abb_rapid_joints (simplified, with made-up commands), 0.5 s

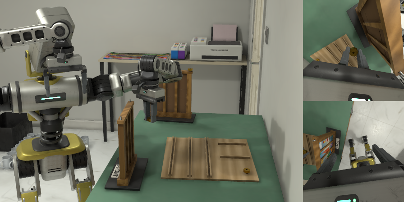R joints 143 6 -100 77 -38 98 -109, 340 31 374, 0 0 -100, 0 -100 0, 110. L joints 132 75 -105 117 -69 108 -25, 335 333 236, 0 0 -100, -93 -37 0, 23. Torso joints 358. Base. Camera 1708 -159 762, -90 33 -30, 34 94 -1
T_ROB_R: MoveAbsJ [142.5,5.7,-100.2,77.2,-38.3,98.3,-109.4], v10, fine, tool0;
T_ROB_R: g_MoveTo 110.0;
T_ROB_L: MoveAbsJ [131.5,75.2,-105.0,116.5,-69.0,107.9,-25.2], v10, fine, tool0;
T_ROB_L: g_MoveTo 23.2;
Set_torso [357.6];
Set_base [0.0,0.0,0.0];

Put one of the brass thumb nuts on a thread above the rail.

T_ROB_R: MoveAbsJ [142.6,5.6,-100.1,76.9,-38.2,98.5,-109.5], v10, fine, tool0;
T_ROB_L: MoveAbsJ [134.9,53.1,-104.2,105.2,-58.6,104.4,-5.7], v300, fine, tool0;
T_ROB_L: g_MoveTo 0.1;
Set_torso [356.1];
